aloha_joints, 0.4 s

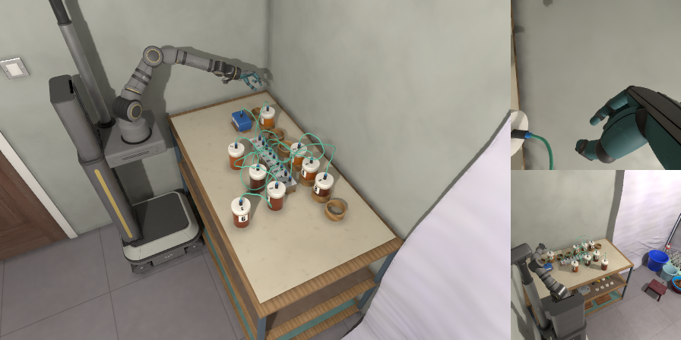R joints -36 46 -50 82 -106 -1 93, 704 -47 269, 42 -61 -67, 90 34 26, 15, tips 13 20 104, 12 59 106, 5 36 62. Torso joints 567. Base. Camera 58 -1353 1187, 30 61 -73, 90 -43 0
[-0.632, 0.807, -0.876, 1.434, -1.845, -0.018, 1.628, 0.18, 0.013, 0.020, 0.104, 0.012, 0.059, 0.106, 0.005, 0.036, 0.062, 0.567, 0.000, 0.000, 0.000]

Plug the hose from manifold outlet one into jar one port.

[-0.598, 0.789, -0.865, 1.435, -1.870, -0.060, 1.596, 0.22, 0.012, 0.018, 0.104, 0.012, 0.061, 0.105, 0.005, 0.037, 0.062, 0.567, 0.000, 0.000, 0.000]
